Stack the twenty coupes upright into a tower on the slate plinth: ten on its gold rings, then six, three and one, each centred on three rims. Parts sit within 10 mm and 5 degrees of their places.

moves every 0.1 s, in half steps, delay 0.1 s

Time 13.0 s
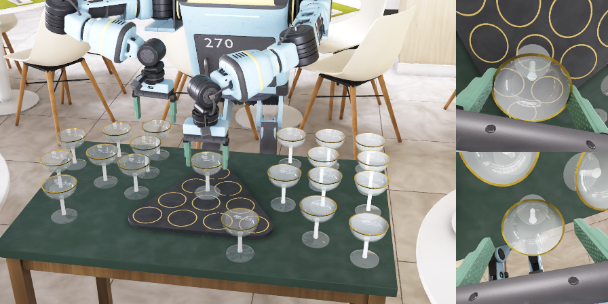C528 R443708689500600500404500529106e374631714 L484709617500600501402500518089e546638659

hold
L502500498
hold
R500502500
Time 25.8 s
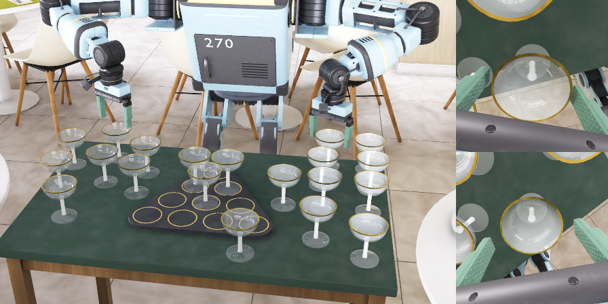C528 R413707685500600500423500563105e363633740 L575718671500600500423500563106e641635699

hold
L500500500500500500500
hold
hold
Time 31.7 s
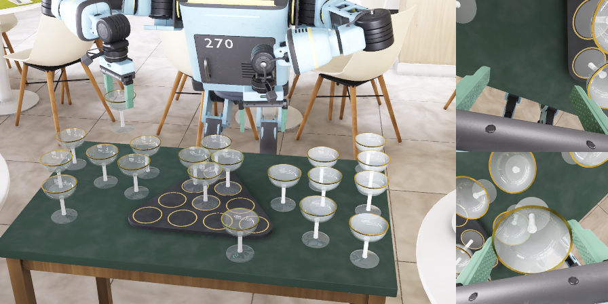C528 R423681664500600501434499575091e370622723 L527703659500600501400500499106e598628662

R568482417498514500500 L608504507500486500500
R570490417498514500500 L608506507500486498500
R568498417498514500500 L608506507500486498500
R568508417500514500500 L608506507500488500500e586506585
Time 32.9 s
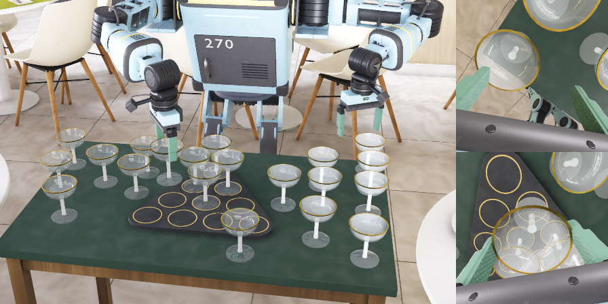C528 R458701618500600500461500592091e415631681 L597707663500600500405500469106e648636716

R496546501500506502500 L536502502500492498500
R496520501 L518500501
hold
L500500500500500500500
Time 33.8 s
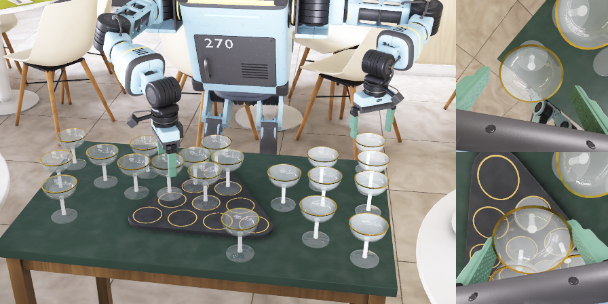C528 R458711618500600500464500593091e417637680 L604710664500600500407500464106e650637722

R508524503 L502540498
R506516503 L500528500
R502506500 L500516500
L500508500
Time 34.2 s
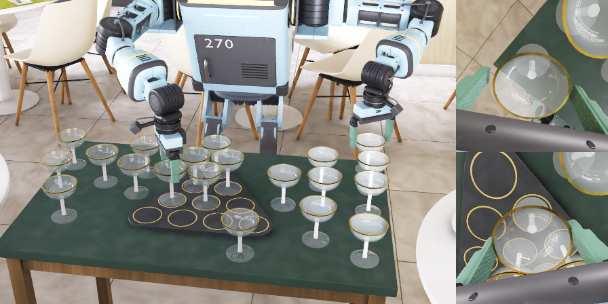C528 R459715619500600500464500593091e418639680 L604717664500600500407500464106e650638720

hold
hold
R500502500500500500510 L500498500500500500479
R500502500500500500509
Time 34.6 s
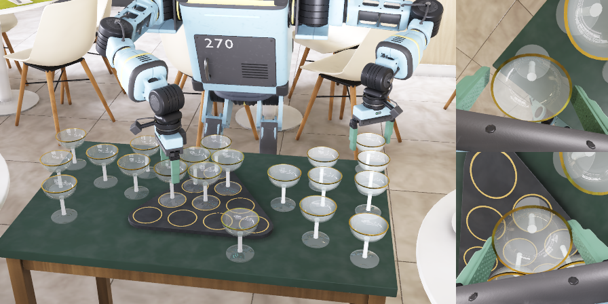C528 R459715619500600500464500593091e418639680 L604718664500600500407500464106e650638720

L500500500
hold
hold
L500500500500500500493
L500500500500500500504
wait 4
R500476500 L500474500
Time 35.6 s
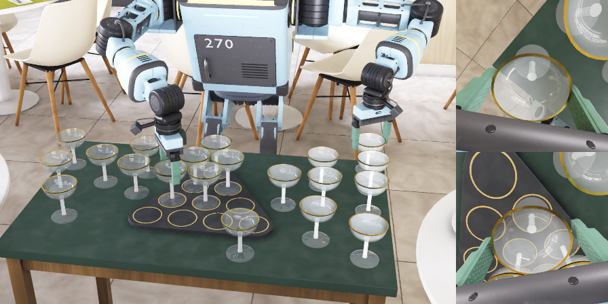C528 R459715619500600500464500593100e418639680 L604718664500600500407500464091e650638720

R498454502 L498446502
R486450510500498500500 L482428499500498500500
R472462519500496500506 L466420496500494500500
R457472525500496500500 L450418485500492500500
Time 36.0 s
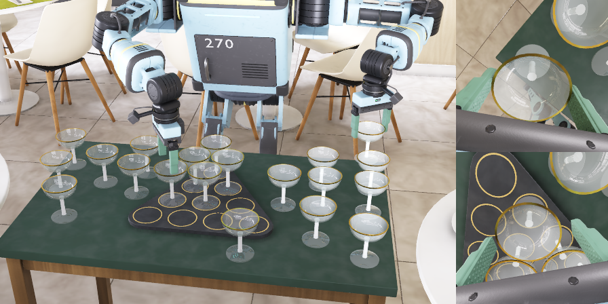C528 R457707620499600500463500593100e416635681 L602706664500600500407500463091e650637722

R445480533502494500500 L437420475500490500500
R436486539502494500500 L427428465500488500500e476468420
R431490545500494500500 L422438458500488500500e467460411
R424494549500492500500 L417448453500490500500
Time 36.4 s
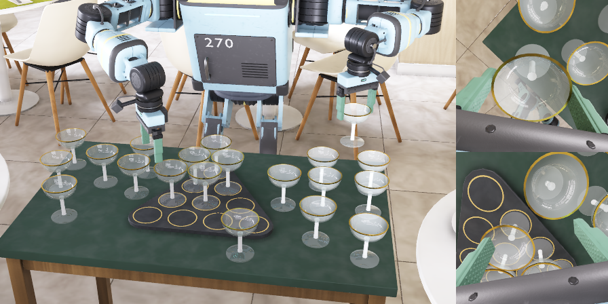C528 R445702628499600500459500591106e403630687 L588689657500600500410500456091e647633710

R417500554502492500500 L415458450500490500500
R415500554500494500500 L412466446500488500500
R413504557500494500500 L411472443498488500500
R413506557500494500500 L409480443498488500500
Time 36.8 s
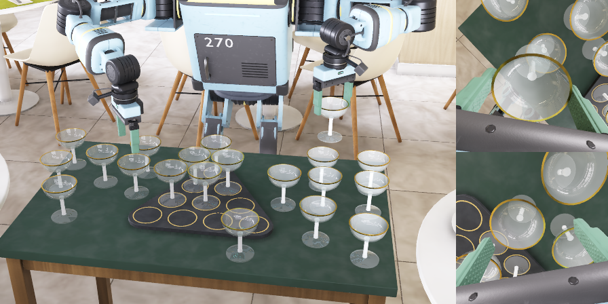C528 R427702640499600500454500589106e386629699 L569681646500600501415501448091e635625690

R413506557502494500500e442496573 L408484445500488502500e419462431
R413506557502492500500 L408490445500490502500
R414506558500492500500 L409490443498490500500
R417508556500494500500 L406498445498488500500
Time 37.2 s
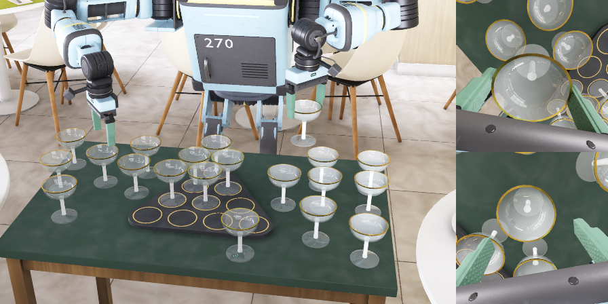C528 R408704653500600500449500586106e373629716 L548678634500600501419501441091e617618674

R422510551502494500500 L406504447498488502500
R428510548502494500500 L408512447498490502500e404500458
R435508543500494500500 L410518445500490500500
R445506537500494500500 L412530446500488500500
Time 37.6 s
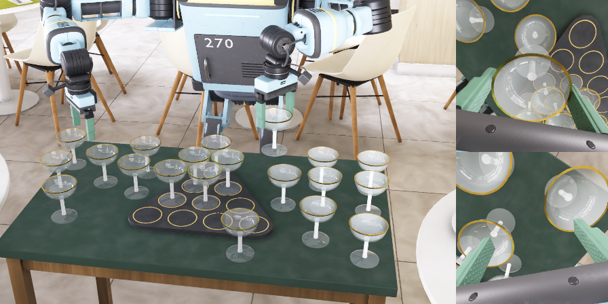C528 R391705664500600500445500584106e365631732 L528679622500600500425500434091e596618662

R456506531502494500500 L417544451498488502500
R470504521502494500500 L432564457498490502500
R481502513 L451580465498490500500
L474590475498488500500e454548494
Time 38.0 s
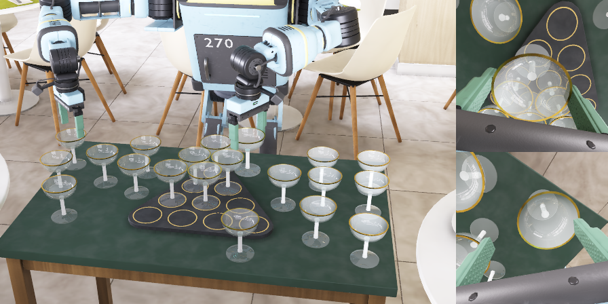C528 R383707670500600500441500581106e362633741 L511691612500600501431500428091e575624657

L490590486498488500500e474544497
L501572494500492500500e490534500
L506548499500496500500
L506522501
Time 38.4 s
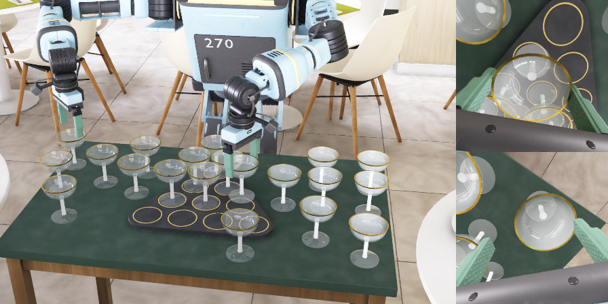C528 R382707670500600500442500581106e362633742 L509708609500600500436500423091e567634656

hold
hold
L497510504
L493520507502500502500
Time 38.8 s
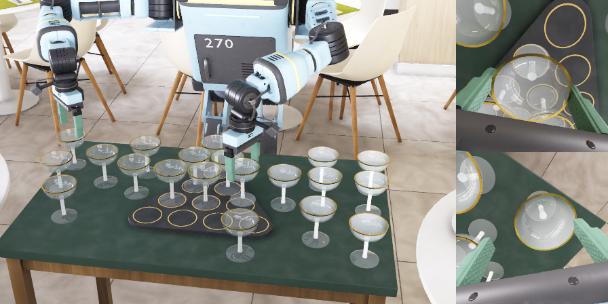C528 R382707670500600500442500581106e362633742 L509710610500600500437500423091e567635656

L492524509
L495522505
L497514504
L500508502500500500510
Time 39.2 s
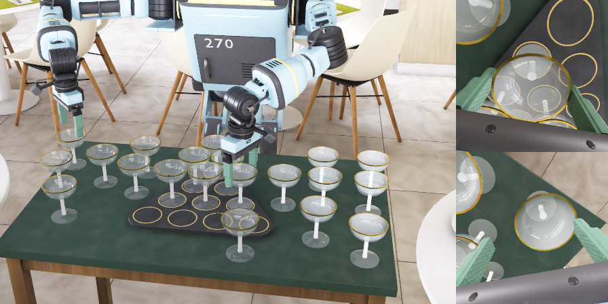C528 R382707670500600501442500581106e362633742 L508715611499600501437500423091e567638656

L500504500500500500509
hold
hold
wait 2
L500474500
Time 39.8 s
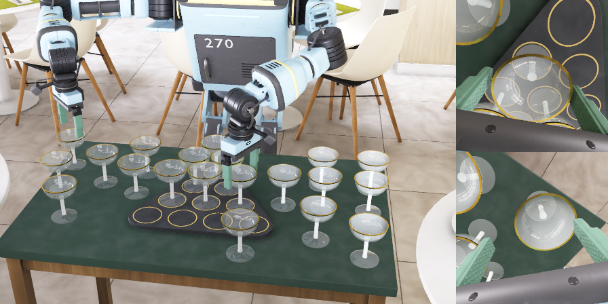C528 R382707670500600500442500581106e362633742 L508716611499600501437500423100e566639656

L504452501
L525452496500506500500
L552466495500514500506
R500500500 L576478493500522500500e564478503
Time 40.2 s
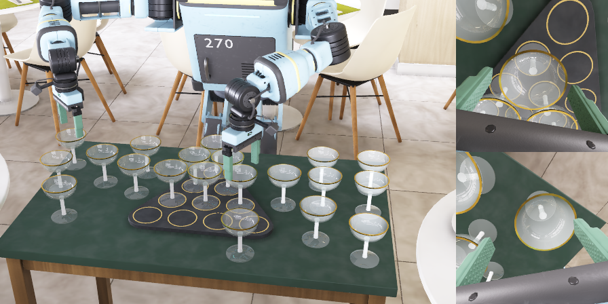C528 R382707670500600500442500581106e362633742 L510708611499600501435500424100e570635656

L590486494500526500500e577484510
L600494496500526500500e583488515
L607498495500526500500
L609502495500526500500
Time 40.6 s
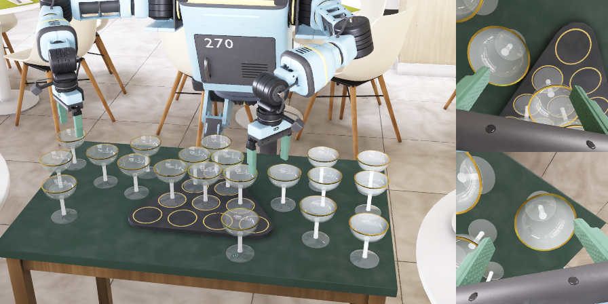C528 R382707670500600500442500581106e362633742 L529705610499600500422499437106e586631658

L607508495502526500500
L598510495502528498500
L584510497500526498500e551502523
L557506498498520500500e532496514
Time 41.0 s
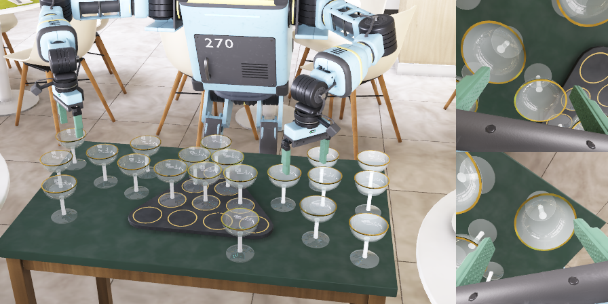C528 R382707670500600500442500581106e362633742 L554706608500600501410500457106e605633664

L535504498500512500500
L516502499500506500500
hold
hold
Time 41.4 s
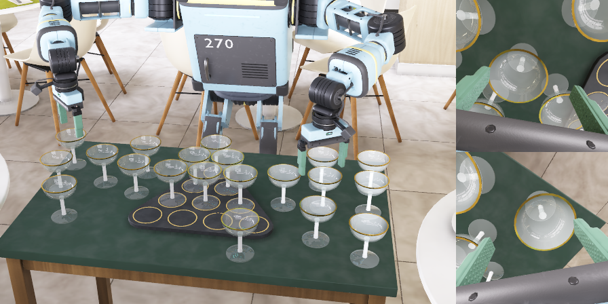C528 R382707671500600500442500581106e362633742 L561707608499600500407500464106e608632666

hold
B504500500
B516499500
B531499500
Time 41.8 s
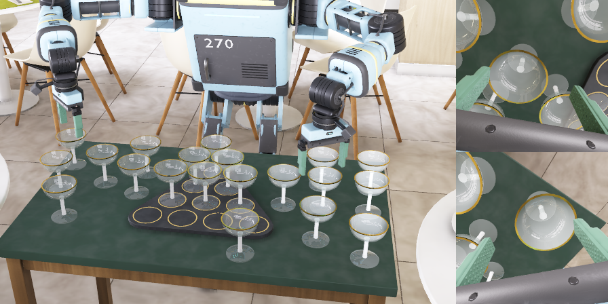C528 R382706670500600500442500581106e362633741 L561706607500600500407499464106e608632665

B544499499
B552499499
B552499499
B545499500
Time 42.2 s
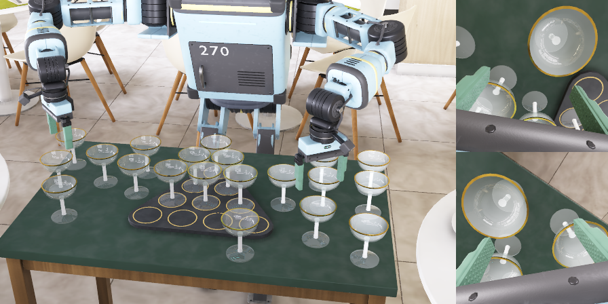C528 R378707647500600501442499581106e358633719 L556707584500600500407500464106e603632642

B533499500
B517500500
L501496506
hold
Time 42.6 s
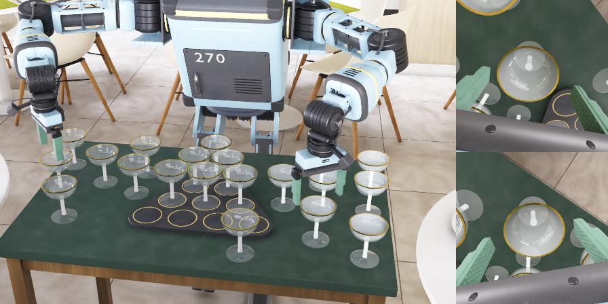C528 R376707637500600501442499581106e356633709 L554707574500600500407500464106e602632633

hold
hold
hold
hold
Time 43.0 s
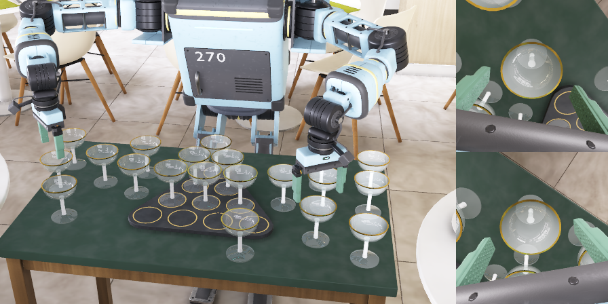C528 R376707639500600501442500581106e356633710 L554707576500600500407500464106e602632634

hold
L502518500
L502538498
L502546498
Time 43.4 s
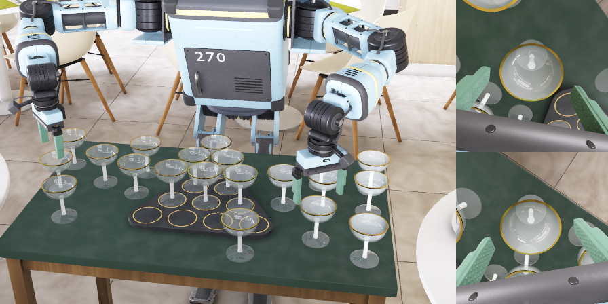C528 R376707639500600500442500581106e356633710 L555711576500600500407500464106e601634633

L502542498
L500532500
L500520502
hold
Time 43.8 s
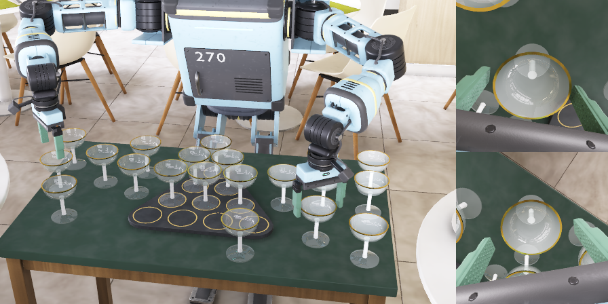C528 R376707639500600501442500581106e356633710 L555718576500600500407500465106e601638633

L500502500
L500500500500500500479
hold
hold
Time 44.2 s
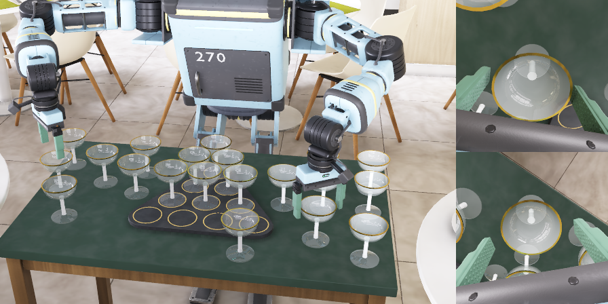C528 R376707639500600500442500581106e356633710 L555718576500600500407500465099e600638633

hold
hold
L500500500500500500493
L500500500500500500504
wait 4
L500476500
L498452500
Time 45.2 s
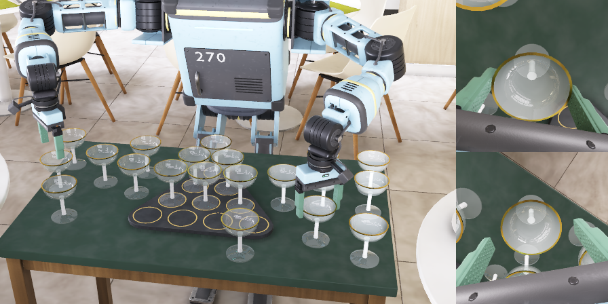C528 R376707639500600501442500581106e356633710 L555718576500600500406500465091e600638633

L483432503500504500500e500462500
L468424508500510500500
L454418510500514500500
L441422514500516500500
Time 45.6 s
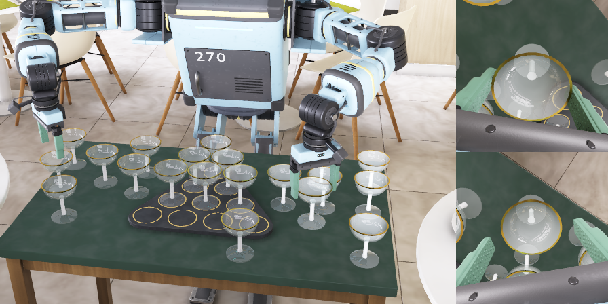C528 R376707639500600500442500581106e356633710 L550703577500600500405500469091e601631633

L428428514500516498500
L422440516500516498500e454466484
L413454519500518500500e448472483
L407466520500518500500e440484481
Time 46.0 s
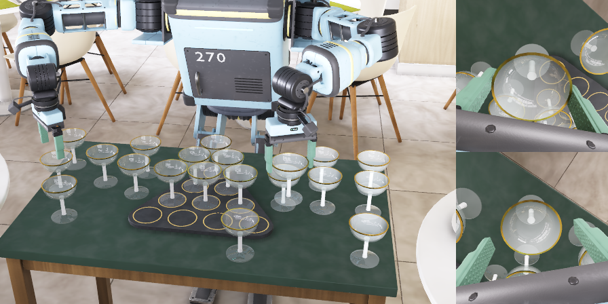C528 R376707639500600501442499581106e356633710 L534688580501600500402500481091e593624630

L401482521500516500500e434490482
L399500520500516502500e430494483
L401520519500518500500
L408532516500518500500
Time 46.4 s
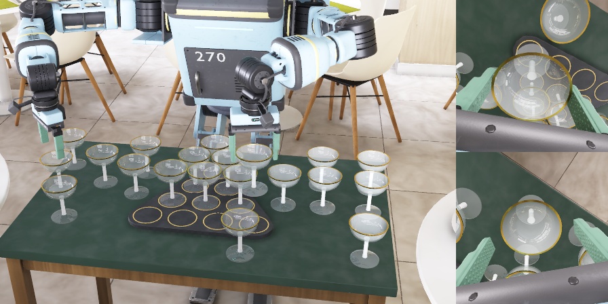C528 R376707639500600500442500581106e356633710 L510687585500600500400500496091e575622625

L418550514500516500500
L432566508500516502500
L450574509500518502500
L465574512500516500500e464538498
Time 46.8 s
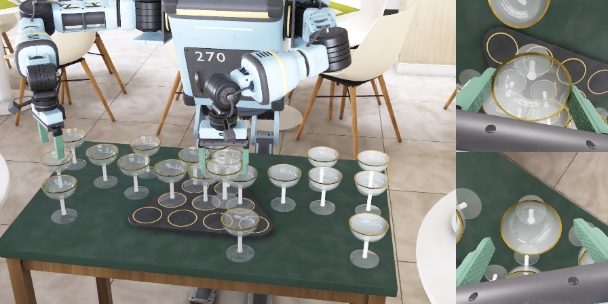C528 R376707639500600501442500581106e356633710 L495698587500600500400500508091e563629624

L481558513500512500500e482522501
L494538511500508500500e496514501
L499516506e500510500
L501508504500502500500e504504501
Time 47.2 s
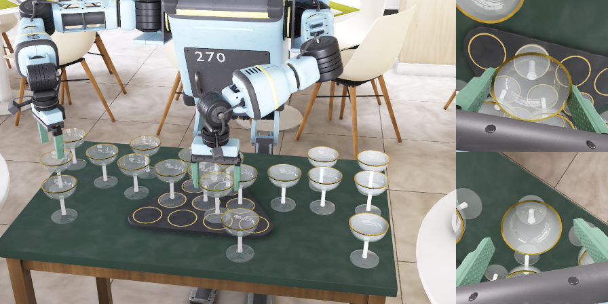C528 R376707639500600500442500581106e356633710 L492710590500600500401500516091e558635624

Le504498501
hold
R500504500
R500518498 L499508506
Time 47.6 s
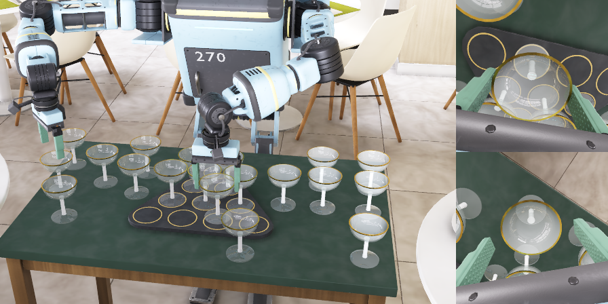C528 R376707639500600500442500581106e356633710 L492710590500600500401500516091e559635623

R501536496 L498516510
R501544496 L500522510
R500542498498500500500 L501520508
R500530500 L501514504
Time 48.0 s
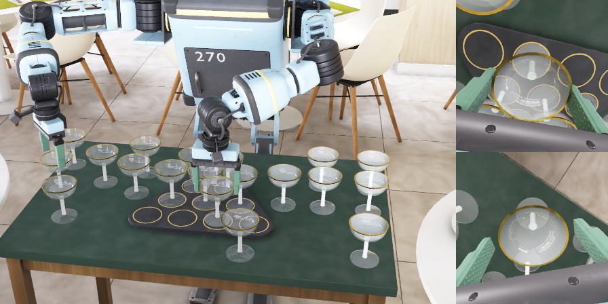C528 R376714638500600501442500581106e357635708 L492714592500600500401500516091e559637624

R500518502 L500506502
R500508500 L500502500
hold
hold
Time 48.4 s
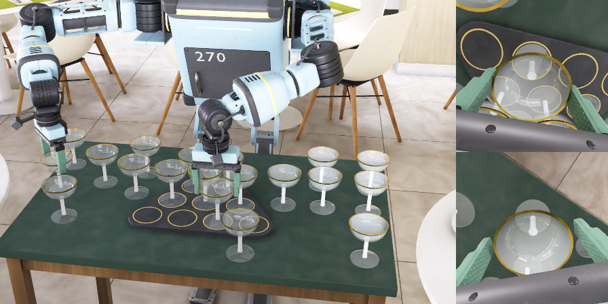C528 R376718638500600500442500581106e357636707 L492715592500600500401500516091e559638624

R500500500500500500479 L500500500500500500510
L500500500500500500509
hold
hold
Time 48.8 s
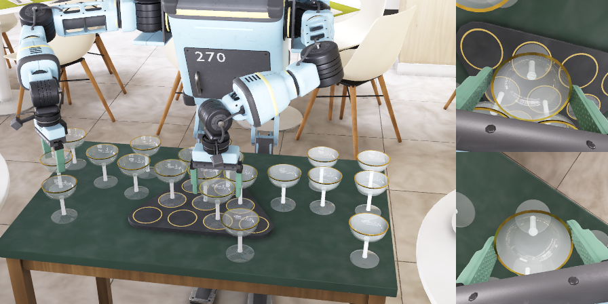C528 R376718638500600500442500581089e357636707 L492715592500600500401500516100e559638624

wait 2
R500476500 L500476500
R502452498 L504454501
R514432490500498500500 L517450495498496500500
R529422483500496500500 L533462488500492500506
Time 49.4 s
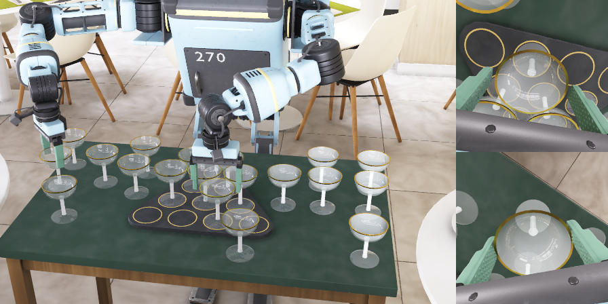C528 R376713638500600500442500581089e357635708 L492710592500600500401500516100e560635623

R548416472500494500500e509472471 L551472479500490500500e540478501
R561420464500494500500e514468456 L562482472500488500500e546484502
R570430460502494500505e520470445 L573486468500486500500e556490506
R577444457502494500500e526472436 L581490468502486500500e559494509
